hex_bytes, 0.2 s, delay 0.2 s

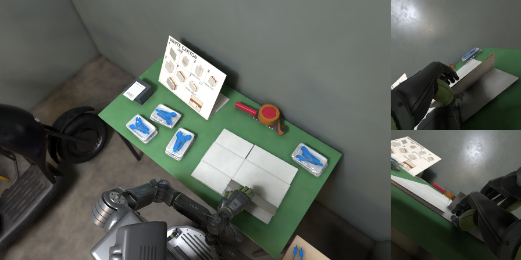R 71 1294 304, 30 67 68, 29 -74 61, 4, tips 16 41 122, 21 60 125, 4 61 125, -13 62 122, -28 64 109. L 154 1232 275, 38 84 38, -61 54 -58, 36, tips 15 -21 125, 21 -72 125, 4 -72 125, -12 -73 122, -28 -75 109. Base. Camera 1311, -6 89 46, 100 7 0

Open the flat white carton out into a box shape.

800800800800800800C287FD7BE80A8008008008008008008008008008008008007FF806808800800800A08800800800800800800800800800800800800800800800800800800
